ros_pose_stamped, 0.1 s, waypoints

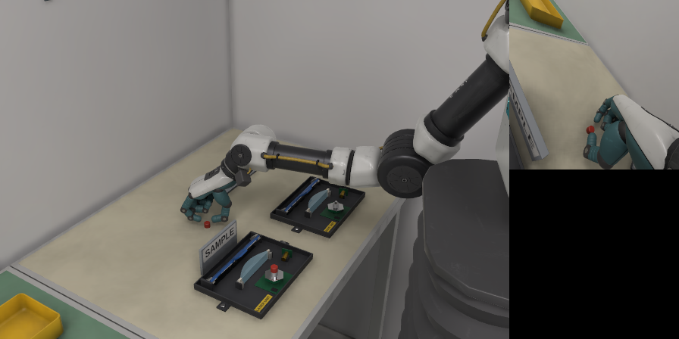R 572 -297 809, 4 1 -100, 98 19 4, 11, tips 18 28 106, 18 65 108, 6 43 74, -10 40 66, -22 39 60. Base. Camera 217 608 1477, 23 -85 -48, -97 -25 -1
pose: {position: {x: 0.5723, y: -0.2971, z: 0.8095}, orientation: {x: 0.636, y: 0.772, z: 0.015, w: 0.013}}
gripper: {position: 0.0109}
thumb: {thumb_x: 0.0175, thumb_y: 0.0285, thumb_z: 0.1063}
index: {index_x: 0.0179, index_y: 0.0652, index_z: 0.1080}
middle: {middle_x: 0.0063, middle_y: 0.0435, middle_z: 0.0739}
ring: {ring_x: -0.0098, ring_y: 0.0403, ring_z: 0.0658}
little: {little_x: -0.0216, little_y: 0.0393, little_z: 0.0596}
base: {forward: 0.0000, left: 0.0000, turn_left: 0.000}

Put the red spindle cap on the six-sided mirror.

pose: {position: {x: 0.5719, y: -0.2967, z: 0.7985}, orientation: {x: 0.640, y: 0.768, z: 0.015, w: 0.016}}
gripper: {position: 0.0105}
thumb: {thumb_x: 0.0176, thumb_y: 0.0284, thumb_z: 0.1063}
index: {index_x: 0.0179, index_y: 0.0653, index_z: 0.1080}
middle: {middle_x: 0.0062, middle_y: 0.0435, middle_z: 0.0735}
ring: {ring_x: -0.0099, ring_y: 0.0404, ring_z: 0.0655}
little: {little_x: -0.0214, little_y: 0.0394, little_z: 0.0596}
base: {forward: -0.0001, left: 0.0000, turn_left: 0.000}
